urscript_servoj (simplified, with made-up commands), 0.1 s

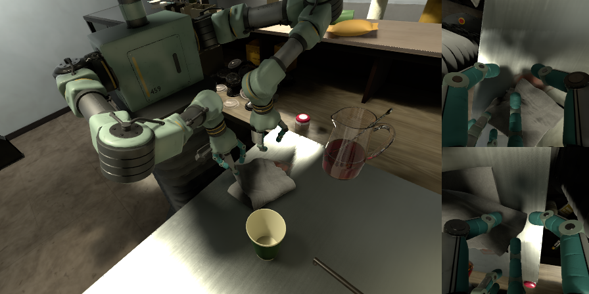R joints 88 4 -110 125 -145 90 129, 335 56 954, 20 13 -97, -87 48 -12, 43, tips 0 -30 147, 26 15 147, -26 15 147. L joints 105 35 -125 132 -121 85 123, 352 199 985, -3 16 -99, 60 79 11, 50, tips 0 33 147, 29 -17 146, -29 -16 147. Torso joints 464. Camera 769 -218 1519, -65 35 -68, 59 79 -15
right: servoj([1.5380, 0.0656, -1.9279, 2.1860, -2.5280, 1.5681, 2.2500])
right: rq_move(177)
right: set_thumb([0.000, -0.030, 0.147])
right: set_index([0.026, 0.015, 0.147])
right: set_middle([-0.026, 0.015, 0.147])
left: servoj([1.8287, 0.6150, -2.1786, 2.3076, -2.1134, 1.4809, 2.1441])
left: rq_move(165)
left: set_thumb([0.000, 0.033, 0.147])
left: set_index([0.029, -0.017, 0.146])
left: set_middle([-0.029, -0.016, 0.147])
set_torso([0.464])

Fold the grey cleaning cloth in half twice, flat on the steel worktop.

right: servoj([1.5159, 0.0661, -1.9615, 2.1849, -2.5693, 1.5498, 2.2565])
right: rq_move(176)
right: set_thumb([0.000, -0.030, 0.146])
right: set_index([0.026, 0.015, 0.146])
right: set_middle([-0.026, 0.015, 0.146])
left: servoj([1.8279, 0.6151, -2.1791, 2.3074, -2.1144, 1.4805, 2.1445])
left: set_thumb([0.000, 0.033, 0.146])
